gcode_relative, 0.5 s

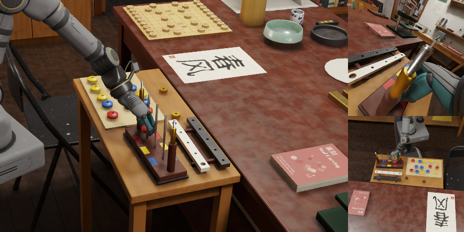R 419 -228 65, 32 -4 -95, -13 -99 0, 29, tips 13 18 105, 20 60 106, 5 59 105. Base. Camera -472 -1236 944, 60 60 -53, 74 -67 6

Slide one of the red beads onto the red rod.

G91 G1 X0.1 Y0.3 Z-12.5 A0.0 B0.0 C0.0 S33.0
M100 (thumb) -0.7 -3.8 0.3
M100 (index) 0.2 3.6 0.2
M100 (middle) 0.0 2.7 0.1
